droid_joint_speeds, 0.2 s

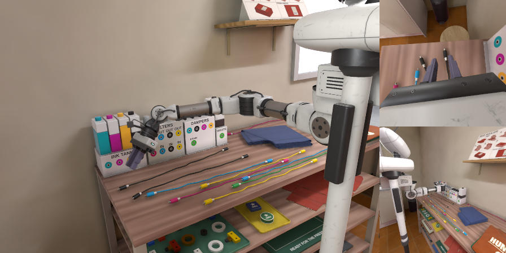R joints 7 90 -93 75 -64 53 -41, 741 460 90, -11 65 -75, 99 17 0, 27. Torso joints 622. Base. Camera -196 701 532, 84 -45 -31, -49 -87 -6

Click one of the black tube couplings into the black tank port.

[-0.02, 0.00, 0.00, -0.02, 0.00, 0.00, 0.00, 0.76, 0.000, 0.000, 0.000, 0.00]
